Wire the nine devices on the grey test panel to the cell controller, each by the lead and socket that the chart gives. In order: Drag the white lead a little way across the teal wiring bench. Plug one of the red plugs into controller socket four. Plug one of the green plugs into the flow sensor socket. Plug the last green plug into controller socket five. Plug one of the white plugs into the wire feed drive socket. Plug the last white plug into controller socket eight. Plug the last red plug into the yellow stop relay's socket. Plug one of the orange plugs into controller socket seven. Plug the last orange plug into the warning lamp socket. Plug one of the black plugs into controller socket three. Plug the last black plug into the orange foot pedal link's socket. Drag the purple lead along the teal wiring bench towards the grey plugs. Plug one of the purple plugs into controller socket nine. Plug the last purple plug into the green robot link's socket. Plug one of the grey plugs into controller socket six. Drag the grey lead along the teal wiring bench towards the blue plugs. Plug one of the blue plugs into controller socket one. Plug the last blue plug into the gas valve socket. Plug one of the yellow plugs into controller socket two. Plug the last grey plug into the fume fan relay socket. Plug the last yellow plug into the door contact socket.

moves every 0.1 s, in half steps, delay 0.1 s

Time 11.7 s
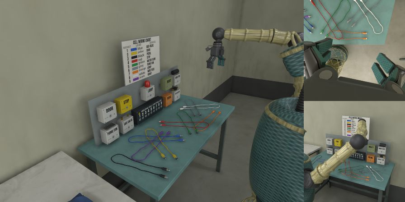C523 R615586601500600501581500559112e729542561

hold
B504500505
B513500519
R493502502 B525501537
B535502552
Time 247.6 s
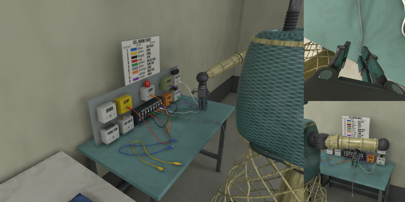C523 R597662585507598481548514587032e702561624

R607538464507486479500
R588544470506488483500
R566540478503490486500
R541530484501494492500
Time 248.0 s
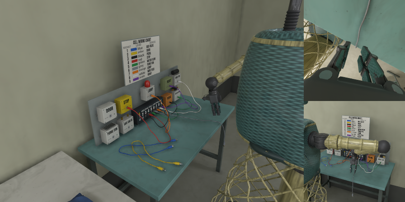C523 R620669578523597487540503591032e710563621

R525520489502498494500
hold
hold
R500500500
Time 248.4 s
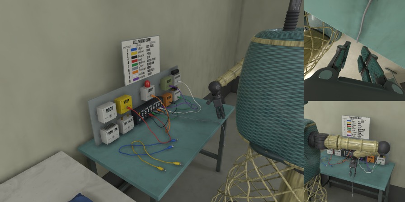C523 R627674576527596489538500592032e711564621

hold
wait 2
R500510500500496500494
R500522500500492500486
R501538498500490500500
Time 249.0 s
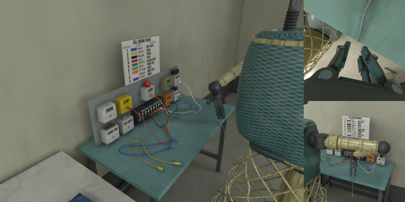C523 R627676576528595489536500593022e709565621

R501548498500490500500e478518508
R502542501
R500528500
R498512499
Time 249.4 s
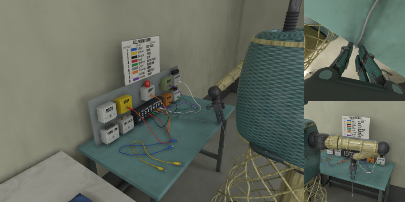C523 R627684576529595491531500595018e706568622

R501504498
hold
R501500498500500500482
hold
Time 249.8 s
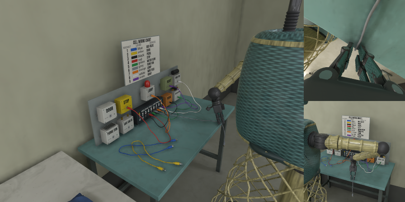C523 R627686576528595491531500595018e705568623

hold
hold
hold
hold
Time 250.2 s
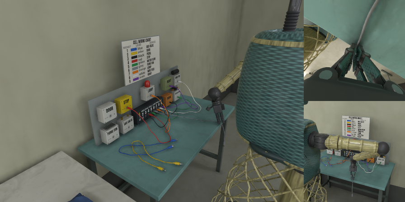C523 R627686576528595491531500595003e705568623

hold
R500490500
R498476499
R496456501500498500500
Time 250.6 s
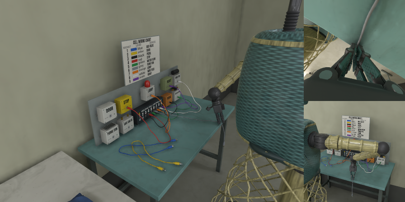C523 R627685576528595491531500595003e705568623

R493438502
R484424505500494500500
R473414510500490500500e511480497
R468412513501490498500
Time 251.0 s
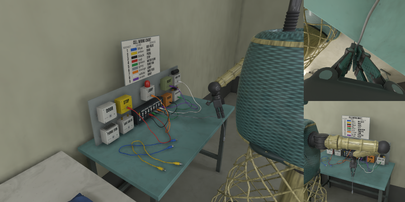C523 R625673577528596491529500596003e709564622

R466412512501490498500
R463410511500488500500
R461412510498488499500
R461414510499490497500
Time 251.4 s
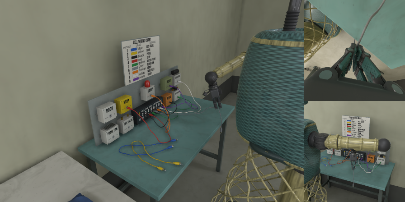C523 R617651580528596494520500598004e708557622

R457414509501490498500e472478509
R449418508500488500500
R442428508500488500500
R427448509501488498500
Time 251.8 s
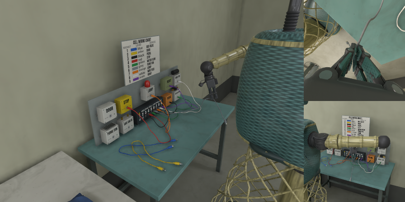C523 R609635581529596496513500599003e703553624

R413474509501486498500
R406500504500486500500e397490518
R410522497499488502500e399502512
R423544485501488503500e406514509
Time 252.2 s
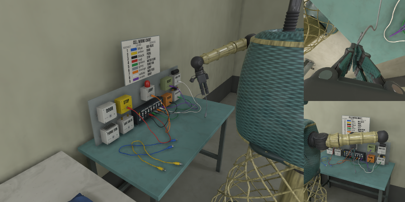C523 R589629583530595499503500600003e678548628

R434558471501488503500
R443566462499490502500
R448570459499490502500
R451572458501490503500e417536495
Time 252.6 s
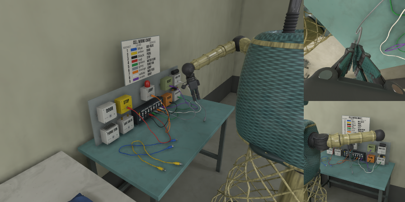C523 R577640578530595501495500600003e663551628

R453572457501488503500e418542493
R453574457499488502500
R453574457499490502500
R453572457499490502500e425542483
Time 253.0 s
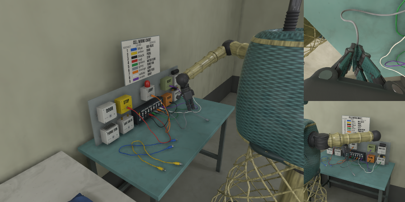C523 R566655569530595504487500599003e644558627

R453570459499490502500e429546480
R458572463499490502500e434548478
R464572469499492502500e444542479
R477568480501494503500e461540483
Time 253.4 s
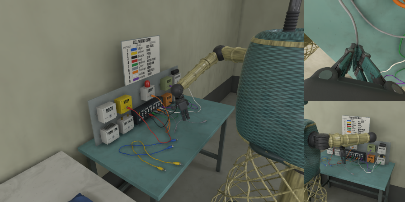C523 R556671560530595506479500598003e628567622

R491560490e480534489
R499544496e492526493
R502528501e499516497
R500514500
